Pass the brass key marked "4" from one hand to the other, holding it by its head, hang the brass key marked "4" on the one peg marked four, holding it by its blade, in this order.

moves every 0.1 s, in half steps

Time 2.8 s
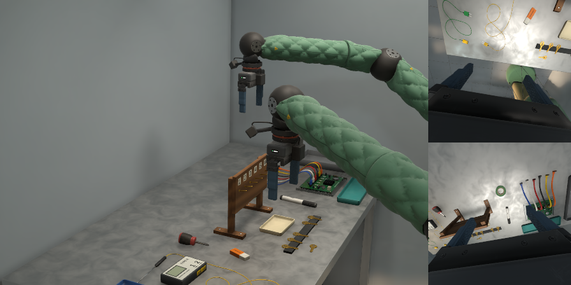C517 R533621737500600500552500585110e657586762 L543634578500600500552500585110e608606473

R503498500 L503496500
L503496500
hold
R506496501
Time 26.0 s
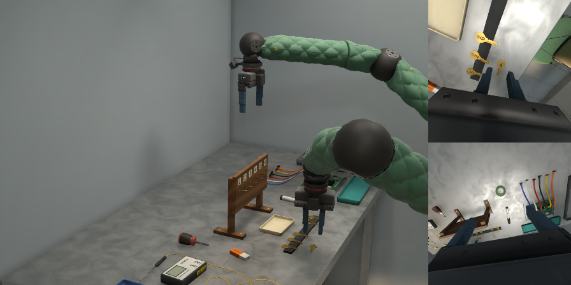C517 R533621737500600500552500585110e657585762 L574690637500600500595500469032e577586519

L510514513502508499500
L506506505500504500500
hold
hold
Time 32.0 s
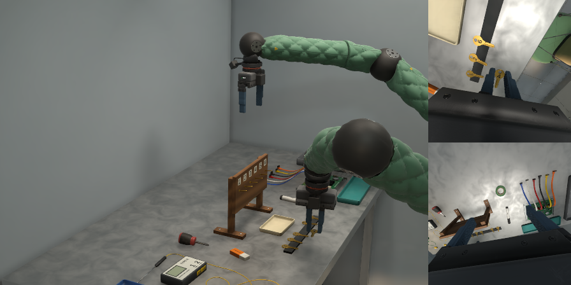C517 R533621737500600500552500585110e657585762 L575689637500600500594500467021e576586520

hold
hold
hold
hold
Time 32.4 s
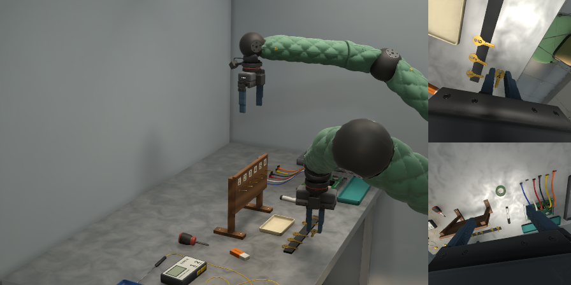C517 R533621737500600500552500585110e657585762 L575689637500600500594500467021e576586520

hold
hold
hold
hold
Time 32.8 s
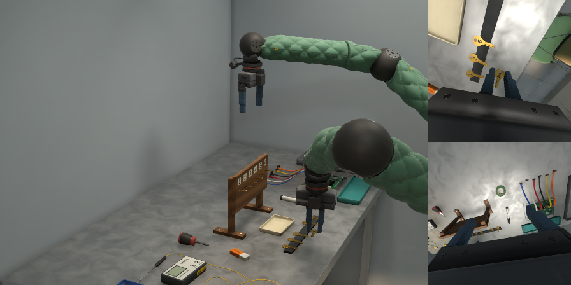C517 R533621737500600500552500585110e657585762 L575689637500600500594500467021e576586520

hold
hold
hold
hold
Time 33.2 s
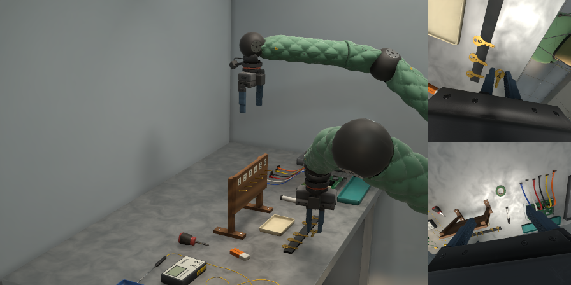C517 R533621737500600500552500585110e657585762 L575689637500600500594500467021e576586520

hold
hold
hold
hold
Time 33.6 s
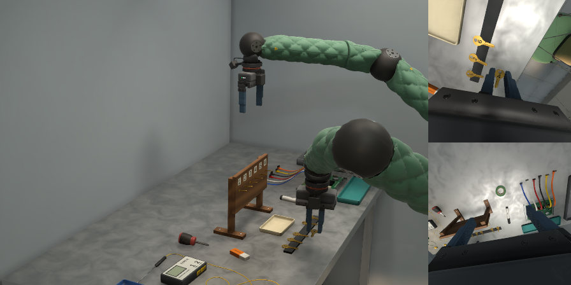C517 R533621737500600500552500585110e657585762 L575689637500600500594500467021e576586520

hold
R505496491493502498460 L500486503504500499500
R507494477488506494460 L494472505512498499500
R511490456477510487460 L486450508524496499500
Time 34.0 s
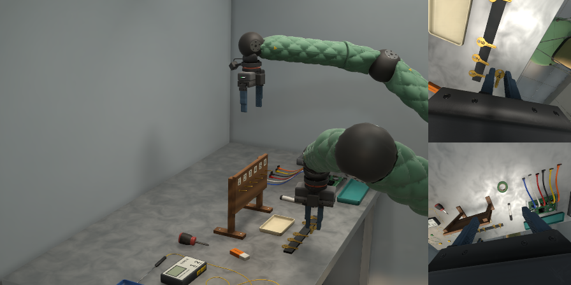C517 R534621735502600496554503584094e656586762 L574687638501600504595501468021e577588517

R516486435467514483460 L480432510534494499500
R519484417457518477460 L475412514543494497500
R522482410453522475469e464542495 L471398518549494498500
R521482406449524473500e467546500 L469390519553492497500
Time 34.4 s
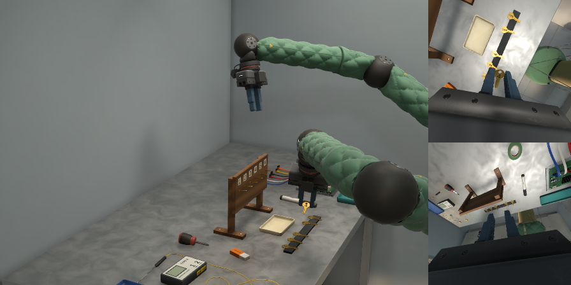C517 R537618715516591463568517571023e651592761 L568667641502593538596509474021e583601498

R519478407446522473500e469552506 L469392516552492495500
R519478407446522473500e471556512 L468390517552492495500
R518476408446522473500e478558517 L468388517553492497500
R518474405446524473500e481562522 L467384516556492497500
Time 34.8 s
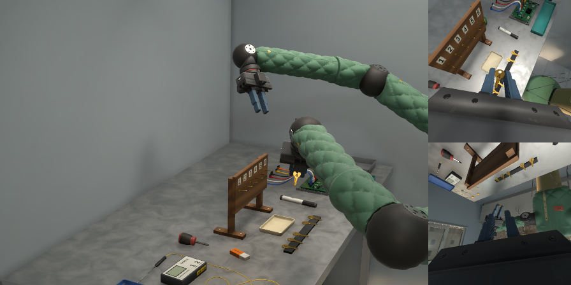C517 R540614696523567429582526551023e649600765 L560644644501572570598514484021e587617485

R518472408446524473500e487562525 L468386514553492497500
R516472407446524473500e488566527 L467384513553492497500
R513472412446522473500e490568526 L470386513553492497500
R513472412446522473500 L469382512555492496500
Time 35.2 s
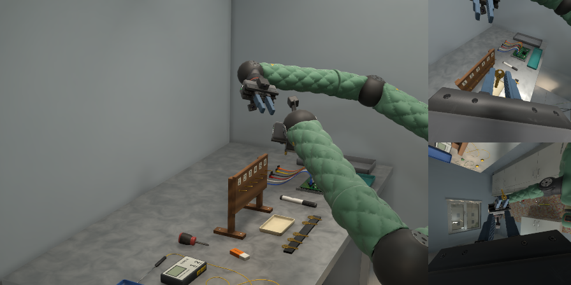C517 R542608676519532407593523527023e649612772 L553620646498540591599515496021e589627479

R513472415449522473500 L467386510553494497500
R511476419455520477500 L470396508549494498500
R510480424464516482500e480558503 L476412506542494498500
R509484433476512488500 L484436505529494498500
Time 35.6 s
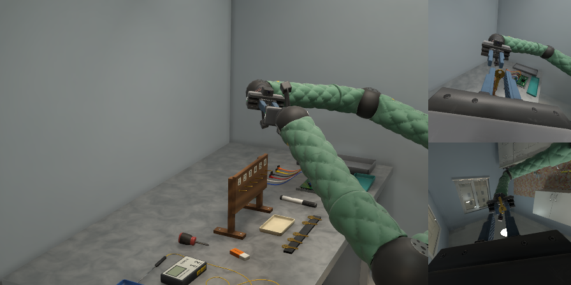C517 R544604659509501400599514509023e647624776 L546600647494509599599513505021e589630478

R509488443485508494500 L491456505519496498500
R506494462 L501478504510498500500
R506496478
hold
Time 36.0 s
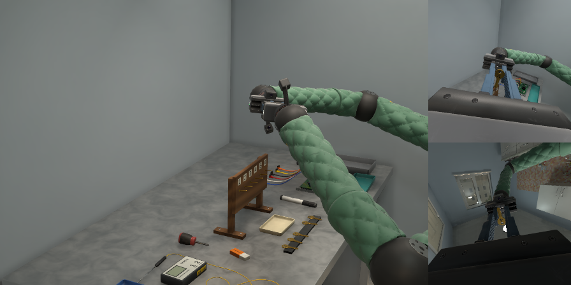C517 R544603651507497400599512506023e645626775 L545596648493503600599512507021e588630479

hold
hold
hold
hold
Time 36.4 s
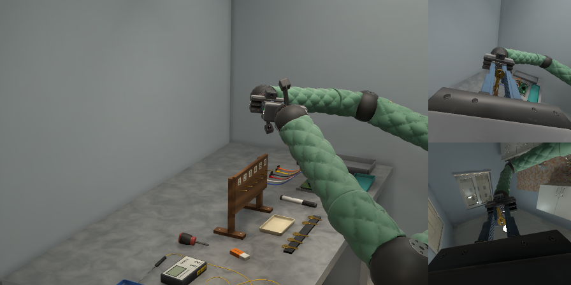C517 R544603651506497400599512506023e645627775 L545596648493503600599512507021e588630479

R506494501 L506498501
hold
hold
hold
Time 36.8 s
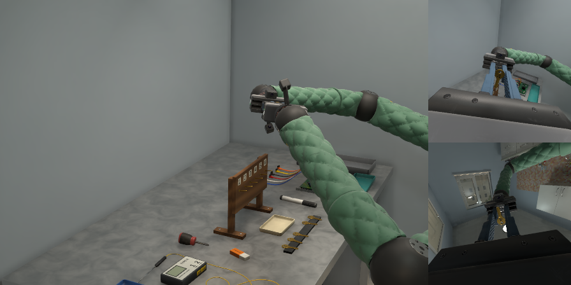C517 R545603651506497400599512506023e645626775 L545596648493503600599512507021e588630479

hold
hold
hold
hold
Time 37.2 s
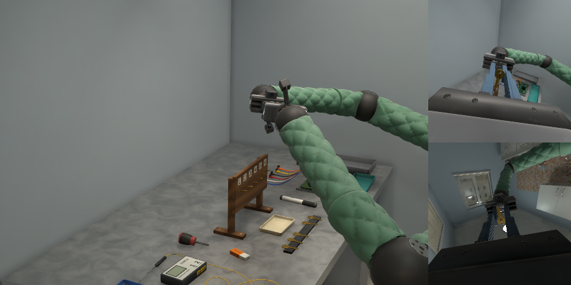C517 R545603651506497400599512506023e645626775 L545596648493503600599512507021e588630479

hold
hold
hold
hold
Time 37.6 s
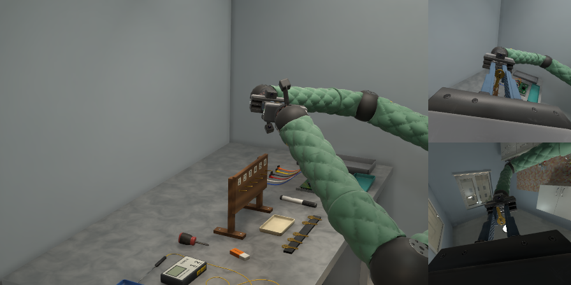C517 R545603651506497400599512506023e645626775 L545596648493503600599512507021e588630479

hold
hold
hold
hold
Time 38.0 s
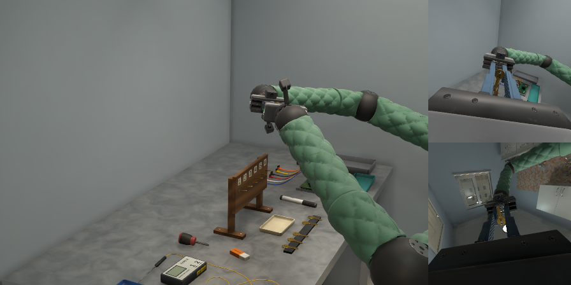C517 R545603651506497400599512506023e645626775 L545596648493503600599512507021e588630479

R505498496
R505498494
R504498489 L506496501
R505498486
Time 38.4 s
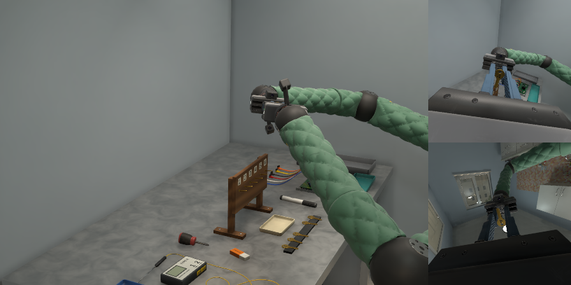C517 R545603650507497400599512506023e645626775 L545596648493503600599512507021e588630479

R504500482499500498500
R504500482
R503498488
R504496492e486498485
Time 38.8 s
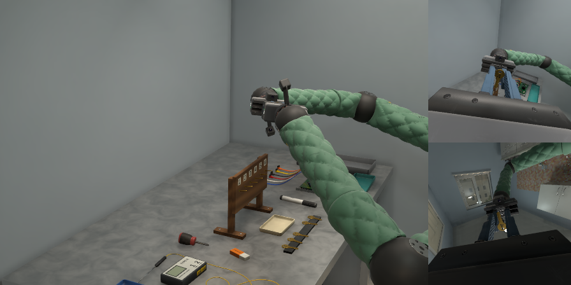C517 R545603646507496400599512506023e643627773 L545596648493503600599512507021e588630479

hold
hold
R504498502
R504498502500500500492 L504496502
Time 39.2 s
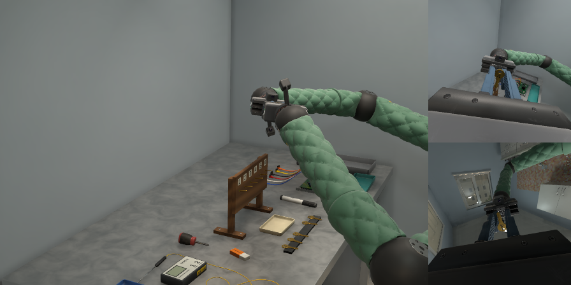C517 R545603646507496400599512506023e643626773 L545596648493503600599512507021e588630479

hold
hold
R503496500500500500493
R503496500500500500494
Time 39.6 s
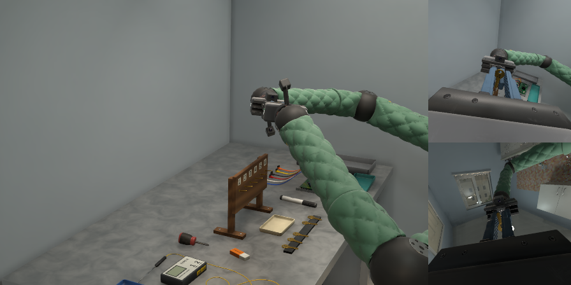C517 R545603646507496400599511506008e643626773 L545596648493503600599512507021e588630479

R504498502500500500496
hold
hold
R504496499501500502497
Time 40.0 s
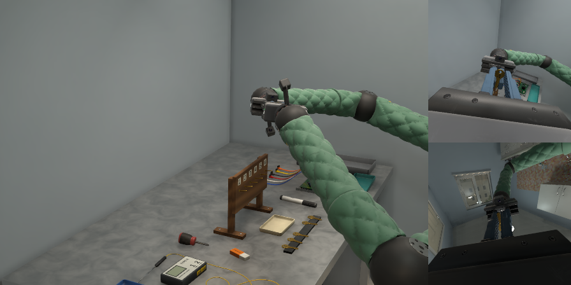C517 R545604646507497400599511506007e644626773 L545596648493503600599512507021e588630479

hold
hold
hold
hold
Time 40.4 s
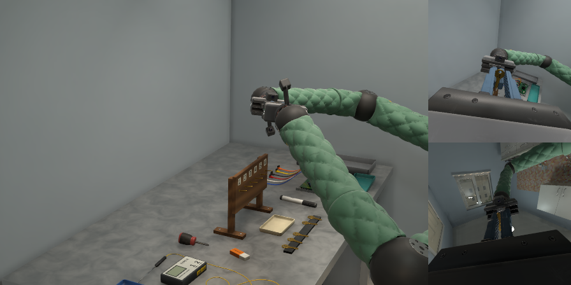C517 R545603646506497400599512506007e644626773 L545596648493503600599512507021e588630479

L504496502500500500519
hold
hold
hold
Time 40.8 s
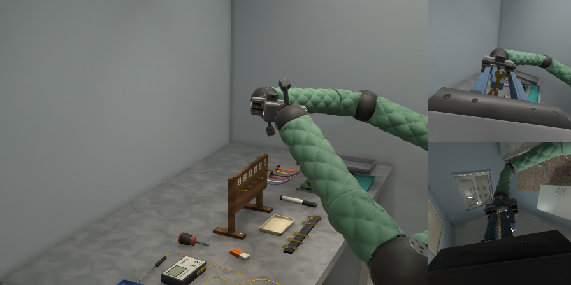C517 R545603646507497400599512506007e644626773 L545596648493503600599512507040e588630479

L506498498
L505496491
R504498502 L506494485
R502504503499506498500 L507484487
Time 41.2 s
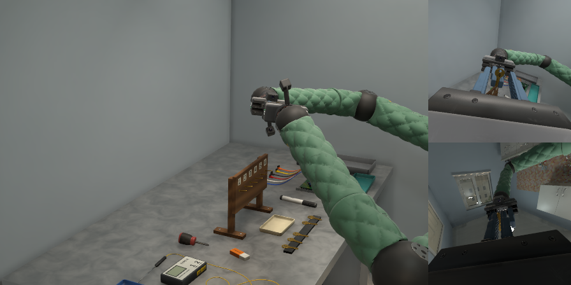C517 R545604646506497400599512506007e644626773 L546596646493503600599512507040e589632478

R502512506500514497500 L508476497
R501524512500526497500 L509464515
R501534514499538496500 L510460530
R499548518500550493500 L510464535
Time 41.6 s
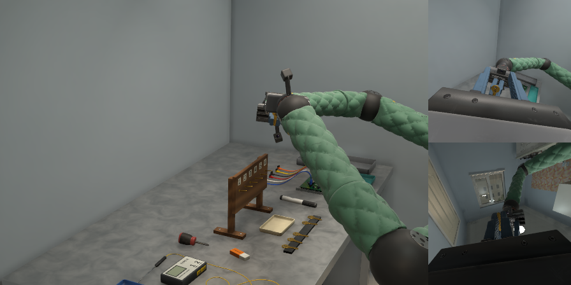C517 R544610648484497401598508484007e650627780 L547589649493503600599512507040e588627480

R500556520501556492500e550498542 L506474528
R499560521501558492500 L504484515
R499558521501558492500
R498560524501558492500
